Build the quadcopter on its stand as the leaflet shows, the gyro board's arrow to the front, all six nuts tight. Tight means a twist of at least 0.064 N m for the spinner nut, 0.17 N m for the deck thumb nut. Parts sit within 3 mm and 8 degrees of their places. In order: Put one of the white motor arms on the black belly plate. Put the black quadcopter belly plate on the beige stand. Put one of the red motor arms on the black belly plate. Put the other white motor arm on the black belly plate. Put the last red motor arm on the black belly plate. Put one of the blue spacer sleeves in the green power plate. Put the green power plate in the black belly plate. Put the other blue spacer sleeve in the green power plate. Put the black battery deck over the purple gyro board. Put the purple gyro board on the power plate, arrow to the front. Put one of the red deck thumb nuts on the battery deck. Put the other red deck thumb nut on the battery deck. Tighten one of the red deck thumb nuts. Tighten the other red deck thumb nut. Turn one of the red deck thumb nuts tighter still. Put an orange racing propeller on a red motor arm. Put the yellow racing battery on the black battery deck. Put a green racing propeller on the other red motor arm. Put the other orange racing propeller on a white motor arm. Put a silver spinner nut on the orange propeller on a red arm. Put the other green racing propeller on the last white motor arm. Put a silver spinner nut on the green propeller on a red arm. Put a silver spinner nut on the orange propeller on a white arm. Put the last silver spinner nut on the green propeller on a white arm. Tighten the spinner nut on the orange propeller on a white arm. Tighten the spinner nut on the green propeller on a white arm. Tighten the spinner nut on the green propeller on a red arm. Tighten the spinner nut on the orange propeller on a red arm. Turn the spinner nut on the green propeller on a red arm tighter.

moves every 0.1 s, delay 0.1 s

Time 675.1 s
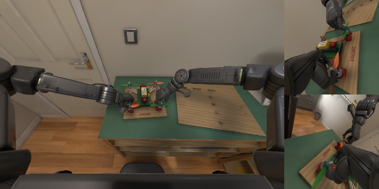C551 R527624329502600500400502497004t515527589i515552591m506537556r492534551l482533546e601548290 L480625325498600498424497435004t515472589i515448592m506463557r492466551l482467546e400543292 E500550

R501499499500540502500e505479491 L501498501501540498500i502513493m500500498r500500498e523464505
R501499499501531502500m500500498r500501498l500501498 L500497503502529498500m500500498r500500498l500499498
R500500499501527501500e483463503 L501497503502525498500r500499498e490521500
R500500497500525500500e483470504 L500498501501525499500m500499498
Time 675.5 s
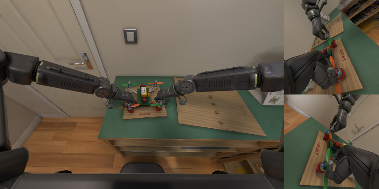C551 R527624329500600501408500539004t515527589i515551591m506537554r492534548l482534544e600538288 L479625325499600500404499472004t516473590i515449592m506463554r492466549l482466544e402538293 E500550

R499501495498529500500m500501499r500501499l500501499 L499499501500532500500
R500501496499541500500 L500499500500544500500
R502500498500554500500 L501499499500555499500r499499499l500499499e509541512
R503499500502563500500 L502498499499562498500
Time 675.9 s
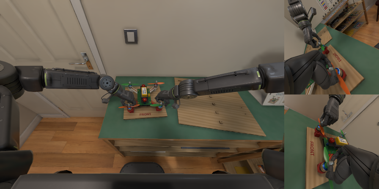C551 R527625328502600498434503575005t514527589i515552591m506538553r492535548l482535543e604544287 L480625325499600500402498519005t516474590i515449591m506462553r492465548l482466543e401552294 E500550

R502499500503567501500r499501499 L502498498499566499500e538521525
R501499500502567501500e468514528 L503499498499567499500e548509528
R500500499502559500500t500506497i501494497e456495532 L503499498499559500500t499494497i501507496e549495525
R500500499501537499500t500502499i500499500r501499500e465486523 L502499499499538500500t500498500i500501500
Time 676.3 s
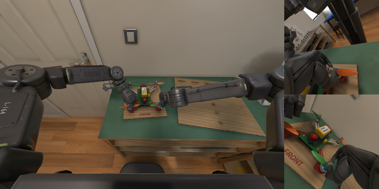C551 R528625328499600499506501600005t514526590i515550591m506538553r491536547l482535543e596550295 L480625325500600500443500582005t517475590i515450591m506462553r491465547l482465543e415557303 E500550

R500500500501509499500t501500499i500502500r501499501 L502499499500509500500t499500500i500498500e514493506
R500500500500476499500t502499500i500503500 L501499500500475501500t499501500i500497500
R500500500499452499500t501498500i499503500e533500476 L500499500500451501500t499502499i500497500e466491485
R501500500500438500500t500497500i499503500e541503469 L500499500500437501500t499503500i499497500
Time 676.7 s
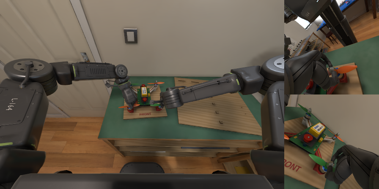C551 R527624328500600499484501599009t515524590i515553591m506538553r492535548l482535543e597547293 L480625325500600500426500567009t516477590i515447591m506462553r491465547l482465543e413554301 E500550

R501500499500436500500e536507471 L499499499500435500500t499504500i499497500
R501499499500440501500t500498500i500502500e523501479 L499498499500440499500t500502500e468481478
R500499499500445501500i500502500m500499503r500500502l500499501 L498498499500445499500t499500500i500497500m500501504r500500502l500501503
R499498501501455502500t500500501m500499506r500500503l500499504 L499498499500455499500i500498500m500500505r500501503
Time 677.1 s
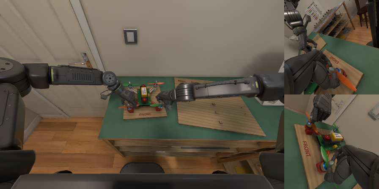C551 R528625328502600498428503569012t515522589i515556591m506538554r492535548l482535543e605547286 L480625325499600500400499509013t516479590i514444591m506463553r491465548l482465543e402547295 E500550

R499497503502467502500m500499506r500499503l500499504e492486504 L499499499500466499500t499499500m500500505r501502504l501502503
R499497502501476502500m500500504e498501502 L500499499501476499500m500500505r500501505l501501504
R500498500500481501500m500500503r499500502 L500499499501481500500m500501504e521466502
R500499499500482501500m500500503r499500502l500500501 L500499499501482500500t499500500m500501503l500500503e520472502
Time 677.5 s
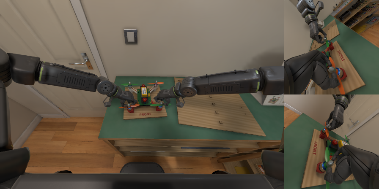C551 R527625329501600500408501538012t515522590i515556591m506537560r492534552l482534547e604544287 L480625326500600500404500471012t515478590i514443591m506463561r491466554l482467548e406534294 E500550

R500499499500482501500l500500501 L499499498500482500500m500500502r500500502
R499500499500482500500r500500502l500500501 L500499496499482500500e497502499
R499500498500477500500l500500501 L501500496499477500500e477530496
R498500498500462500500i500500501r500500502l500500501 L500501497500462500500e464558493
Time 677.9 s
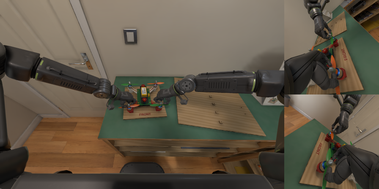C551 R527625329501600500402501519012t515522590i515556591m506537562r492534554l481534548e605550287 L480625325499600499412499453012t514478590i514443591m506463562r492466555l482467550e405534293 E500550

R498500498500447500500l501500501 L498500500501446500500
R498499498500437501500 L496499501502435500500
R498498498500434501500r500500501l501500501e462517530 L497499500502431499500e519532518
R499499498500433501500e454502533 L499498499502431500500e541508528
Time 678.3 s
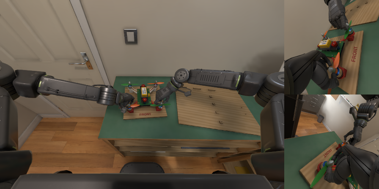C551 R527625329501600500412501453012t515522590i515556592m506537562r491534555l482533549e598559294 L479625325500600498462498407012t514478590i514443591m505463562r492466555l482467550e401551294 E500550

R499499498500439500500e450487531 L501498499502438500500e553489530
R500499499500459500500l500499501 L500499499502459501500e542485521
hold
hold
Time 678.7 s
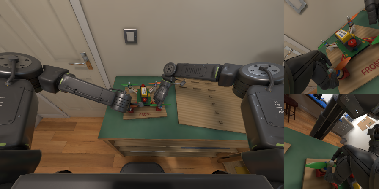C551 R527624328499600500450499414012t515522590i515556592m506537562r492534556l482533550e585555301 L479624325501600500517500401012t514478590i514443591m505463562r492466555l482467550e414548301 E500550

L500499497500498501500
hold
L500500499
hold
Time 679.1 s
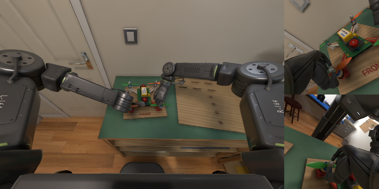C551 R527624328500600500451500413012t515522590i515556592m506537562r492534556l482532550e585555301 L479624325500600500519500402012t514478590i514443591m505463562r492466555l482467550e415548302 E500550

hold
R500500499 L499500499
hold
L499500500
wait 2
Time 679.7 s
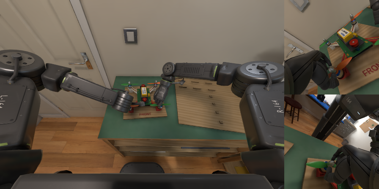C551 R527624328500600500450500413012t515522590i515556592m506537562r492534556l482532550e585555301 L479624325500600500518500402012t514478590i514443591m505463562r492466555l482467550e415548302 E500550

hold
Rt500504500i500496500e497496502 L500499498500501500500t500496500i500504500e501496500
R500499499500501500500t500505500i500495500 Lt500495500i500505500e502493500
Ri501495500 L500499499500502500500
R500499499500502500500i500500499 Li501505500
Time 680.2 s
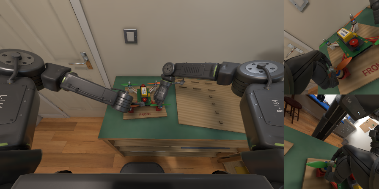C551 R527624328500600500450500413006t515526591i515554593m506537562r492534556l482532550e585554301 L479624325500600500517500402007t514474590i515447592m506463562r492466555l482467550e415546302 E500550

L500499499500502500500t500503500i500501500
R500500500500506500500t500498499i501496498 L500500499500505500500t501498498i501504498m500500499r500500499
R500500499500524500500t500503497i501491496m500500498r500500498l500501498e514496493 L500500499500524500500t501493496i501508495m500500497r500500498l501500498e483494491
R500500499500545500500t501508495i502487494m500500497l501500498 L501500499500545500500t501489495i502511494
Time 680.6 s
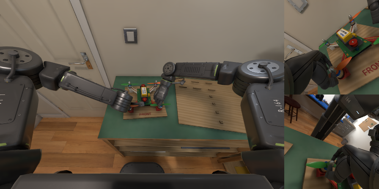C551 R527624328500600500442500419006t515526590i515553591m506537562r492534555l482533550e586554300 L479625325500600500508500400005t515474589i515449591m506463561r492466554l482467549e413545300 E500550

R502499500500560500500t501510496i502488494r500500497l501500498e538489476 L501499499500560500500m500500497r500500498e456501475
R502498500500566500500i502488495m500500497l501500498 L500499499500566500500t501490496i502512494m500500497r500500498l501500498e454507472
R502499500500566501500t502510496i502489495r500500498e535486473 L500499499500566500500r500500498e467503477
R502499499500563501500m500500497r500500498l500500498e527488476 L500500498500564499500m500500497r500500498l500500498
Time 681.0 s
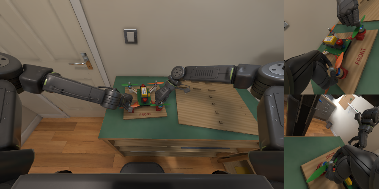C551 R527625329502600500402502479004t514527590i515551591m506537558r492534552l483533547e599549292 L479625325498600498438498421004t515473589i515448591m506463557r492466552l483467547e400546293 E500550

R502499498500553502500r500500498l500500498e517485482 L501499498500553498500r500500498l500500498e517461501
R501499498501540502500m500500497r500500498 L500498500501539497500e522464505
R500499498501531501500e492469499 L500498502502529498500t501492497m500500498r500500498l500499498
R500499497500527500500m500500498r500500498l500501498e486469503 L500498502502525499500
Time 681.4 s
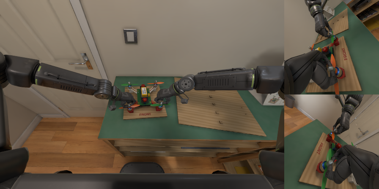C551 R527625329501600500405501530004t515527589i515551591m506537555r492534550l482533545e601541288 L479625324499600498408498462004t514472589i515448592m506463555r492467550l482467545e404536293 E500550

R499499497500525500500 L499498501501525499500
R499500495499531500500 L499499500500532499500m500499499r500499499l500499499
R500500496499544500500m500501499r500501499l500501499e518534494 L500499499500545499500e498544506
R502499498501557501500e515543498 L502499498500557499500
